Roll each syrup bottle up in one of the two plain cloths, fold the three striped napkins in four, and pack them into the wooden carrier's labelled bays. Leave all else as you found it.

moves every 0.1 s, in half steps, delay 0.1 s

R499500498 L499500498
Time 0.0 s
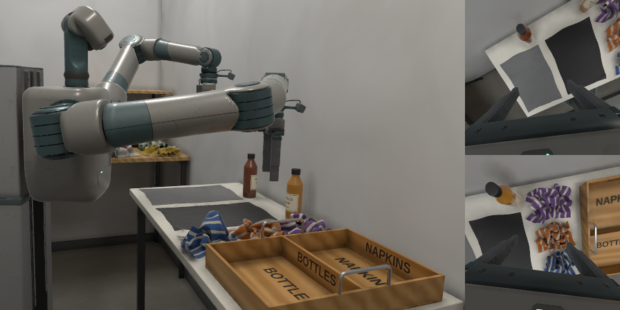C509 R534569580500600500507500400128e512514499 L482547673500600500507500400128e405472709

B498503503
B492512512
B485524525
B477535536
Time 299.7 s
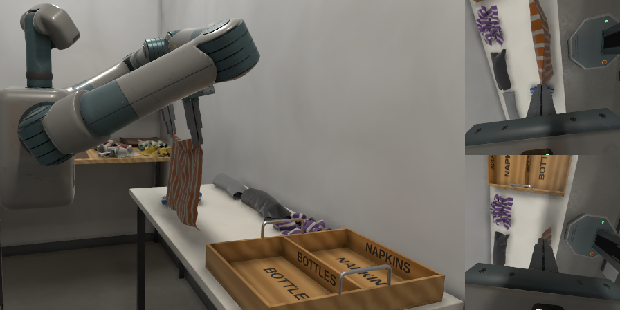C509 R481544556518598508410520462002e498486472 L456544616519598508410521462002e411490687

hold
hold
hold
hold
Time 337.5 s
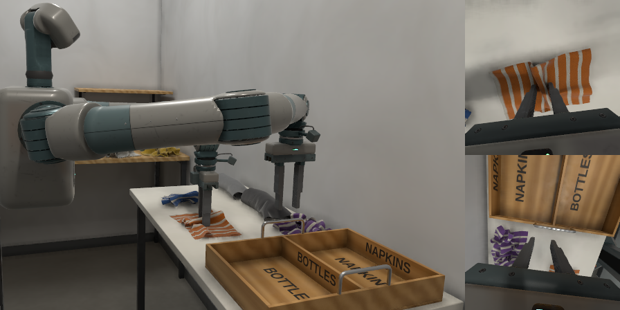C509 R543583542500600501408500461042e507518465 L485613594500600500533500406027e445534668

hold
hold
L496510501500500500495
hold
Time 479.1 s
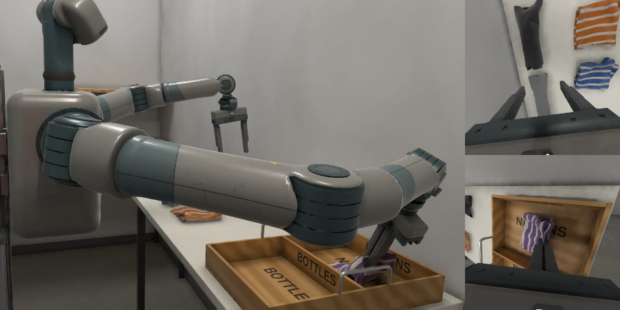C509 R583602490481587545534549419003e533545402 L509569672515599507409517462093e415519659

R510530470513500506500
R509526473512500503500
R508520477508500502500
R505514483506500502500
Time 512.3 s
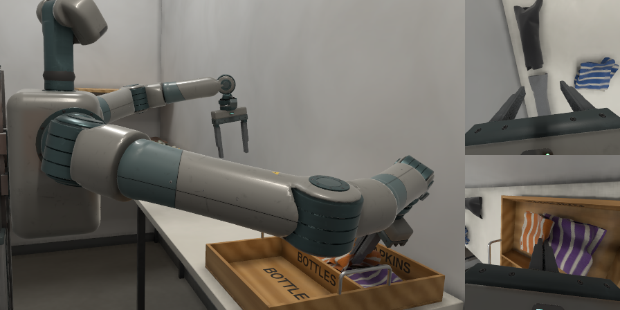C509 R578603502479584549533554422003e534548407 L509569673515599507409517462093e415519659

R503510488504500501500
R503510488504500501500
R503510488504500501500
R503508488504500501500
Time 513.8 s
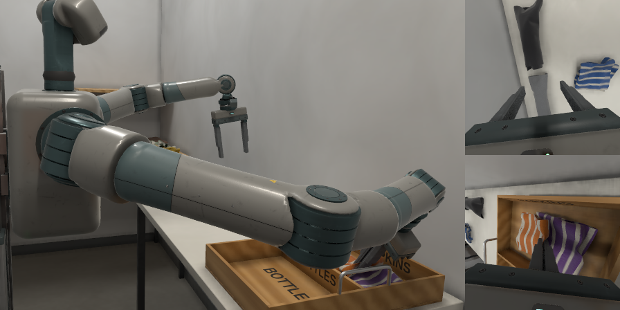C509 R580606498478582553532558425003e533551404 L509569672515599507409517462093e415519659

hold
hold
hold
R498498501500500500510
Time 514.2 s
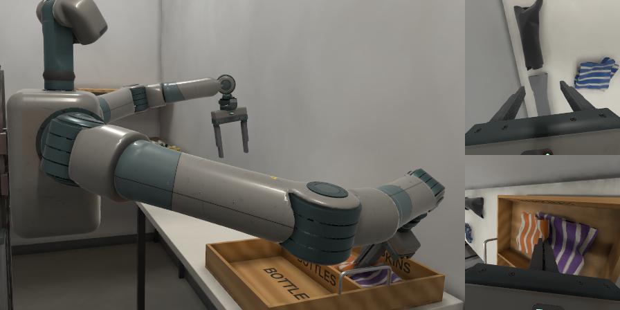C509 R580606499478582553532558425003e533550404 L509569672515599507409517462093e415519659

R497496505500500500517
R494494509
R494494509500500500508
R494494509
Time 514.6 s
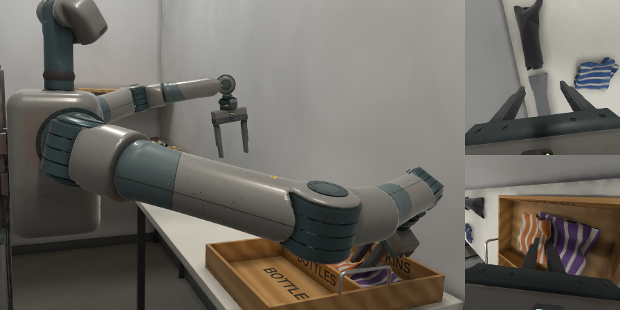C509 R579605500478582553532558425028e533549405 L509569672515599507409517462093e415519659

R496494507
R497496505
hold
hold
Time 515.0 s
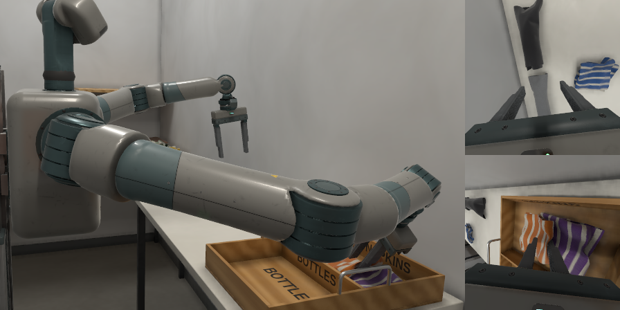C509 R579604501478582553532557425028e534549405 L509569672515599507409517462093e415519659

hold
R502494492
R505488483
R509480473
R511474466498502499500
R515466460494502498500
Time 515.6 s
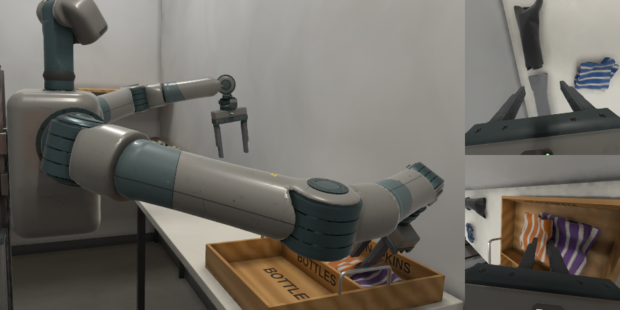C509 R580602498478582553532557425028e533548404 L509569672515599507409517462093e415519659

R516460457489500495503
R516454457485500494500
R513454458481500493500
R511452459479500492500
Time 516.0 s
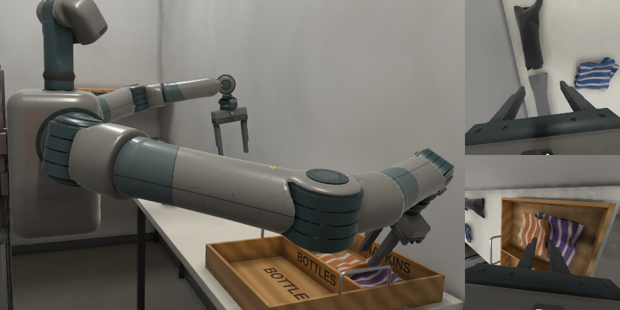C509 R583595491480586548533552421031e533542402 L509569672515599507409517462093e415519659

R509454459480500491500
R507454458480500491500
R507454456479500492504
R505454456479500492500
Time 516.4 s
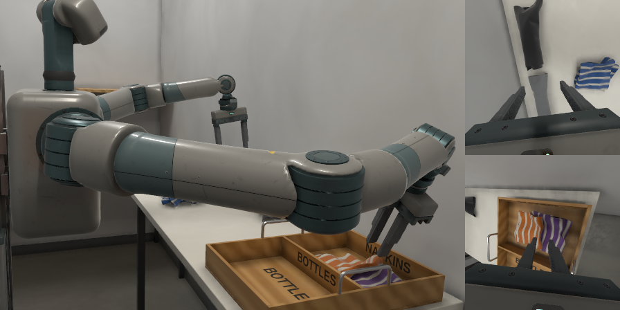C509 R585588485484591539535542416031e533537402 L509569673515599507409517462093e415519659

R506454452481500493505
R505454450481500493500
R506454448481500493507
R504454447481500493500
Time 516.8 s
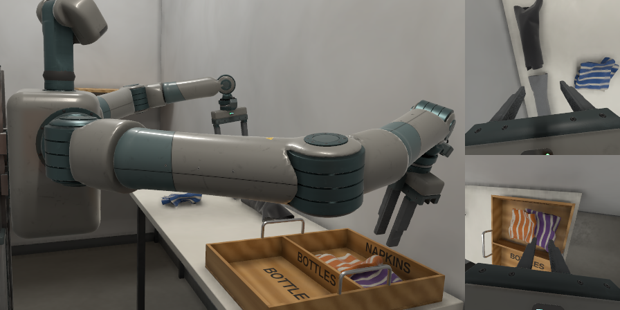C509 R586580477488595528536530412035e533531401 L509569672515599507409517462093e415519659

R504454447481500493500
R504456447483500493500
R503460451483498493504
R502464455485498494500
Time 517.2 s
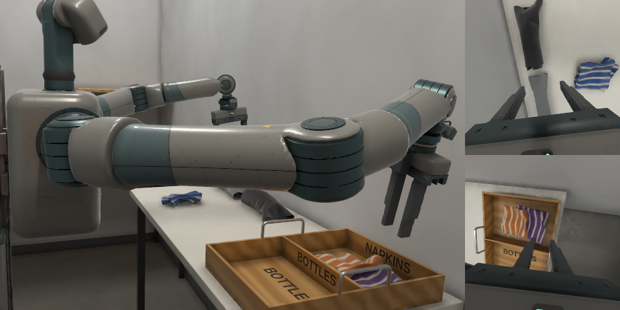C509 R587572468493598518537519409038e532526400 L509569672515599507409517462093e415519659

R500468461487500494500
R500474469490500497500
R500482475492500498500
R500490485
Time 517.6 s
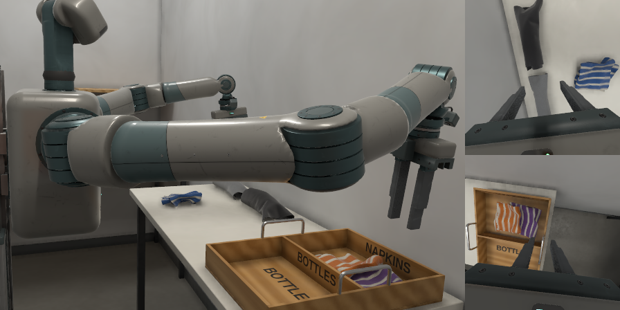C509 R588566461496599510538511408042e531522399 L509569672515599507409517462093e415519659

hold
hold
hold
L507504487499500502500
L519508476499500504500
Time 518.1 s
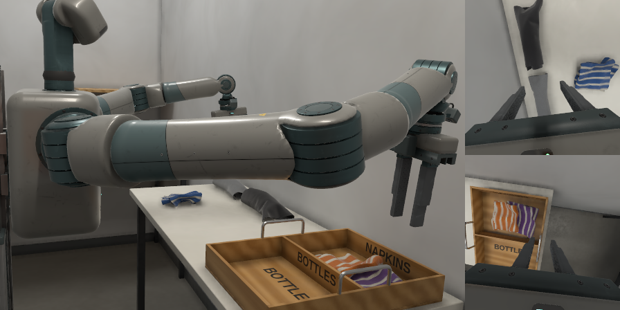C509 R588565460496600508538509408042e531521398 L509569672515599507409517462093e415519659

L531516461498500506500
L539522452497500505503
L545528446496500507500
L549530440496500507500
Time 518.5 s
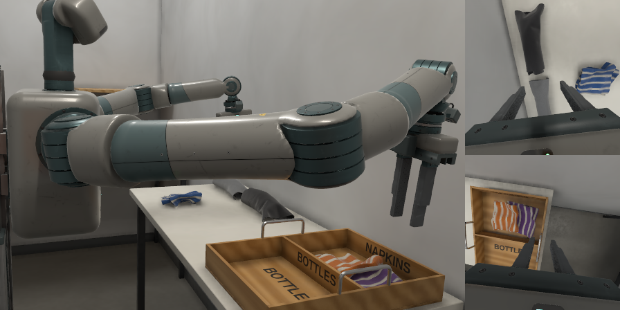C509 R588565460496600508538509408042e531521399 L513571667512599506409514462096e421519657

L549536439496500509500
R499500498 L549540439497500510500e570504469
L548542444498500508500
L545544448498500508500
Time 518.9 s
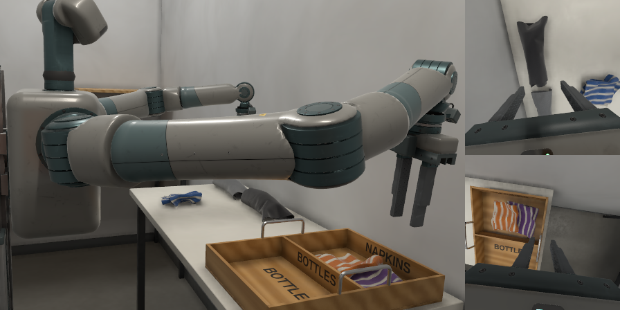C509 R588565460496600508538509408042e531521399 L522577657507600503408508462096e433521653

L542552451496500507500
L539560452496500507500
L534566459497500505500
L525572469499500504500
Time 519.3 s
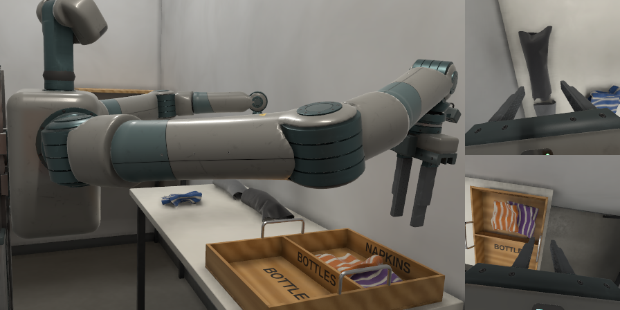C509 R588565460496600508538509408042e531521398 L531587648502600501408502461096e445525647

L515576481499500502500
L507582489
L502580494e509538496
L501572498e505532497
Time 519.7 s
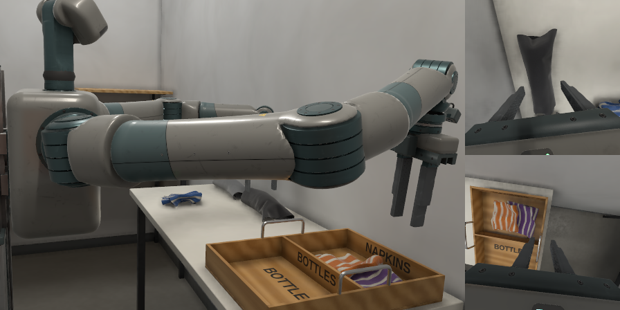C509 R588565460496600508538509408042e531521398 L534600645500600500408500461096e449532645

L498560499e502526499
L498548499e501522498
L498530499
hold
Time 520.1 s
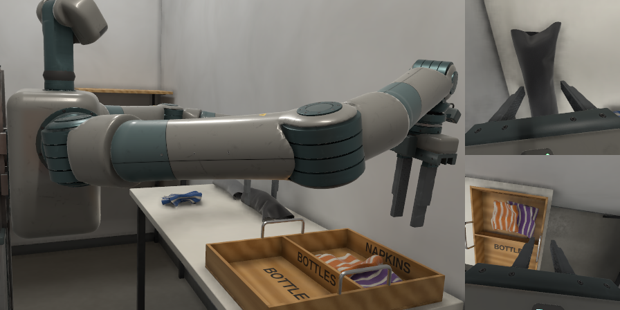C509 R588565460496600508538509408042e531521398 L534609645500600500408500461096e449535645

hold
L498502499
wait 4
L498502501
hold
hold
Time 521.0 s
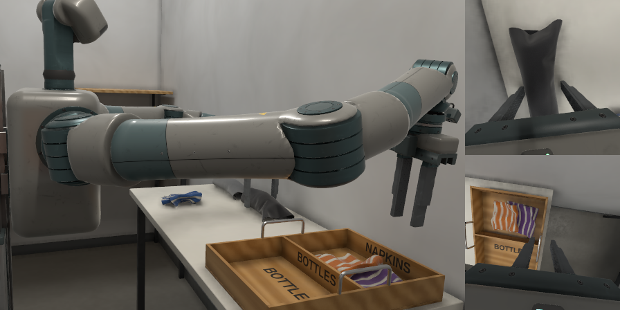C509 R588565460496600508538509408042e531521398 L534611645500600500408500461096e449536645

hold
L498500499500500500486
hold
hold
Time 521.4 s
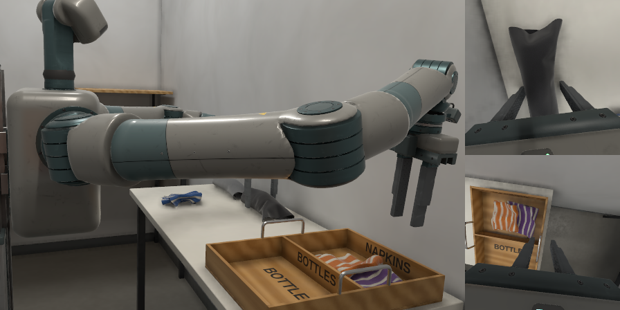C509 R588565460496600508538509408042e531521398 L534611645500600500408500461082e449536645

hold
L500500500500500500488
hold
hold
